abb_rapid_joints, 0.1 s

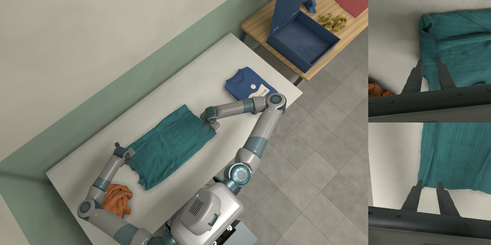R joints 99 79 -119 132 78 -74 -35, 399 -409 962, 0 0 -100, 100 0 0, 37. L joints 69 27 -92 90 71 -79 66, 607 116 838, 0 0 -100, 0 -100 0, 32. Torso joints 802. Base. Camera 131 36 2425, 26 -23 -94, -67 -74 -1
T_ROB_R: MoveAbsJ [99.1,78.6,-118.5,132.3,77.8,-74.3,-35.1], vmax, fine, tool0;
T_ROB_R: g_MoveTo 36.6;
T_ROB_L: MoveAbsJ [69.3,26.8,-92.5,90.4,70.8,-78.6,65.9], vmax, fine, tool0;
T_ROB_L: g_MoveTo 31.6;
Set_torso [802.1];
Set_base [0.0,0.0,0.0];

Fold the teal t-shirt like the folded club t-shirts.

T_ROB_L: MoveAbsJ [69.0,26.8,-92.6,90.0,70.6,-78.2,65.6], vmax, fine, tool0;
Set_base [0.0,0.1,0.0];
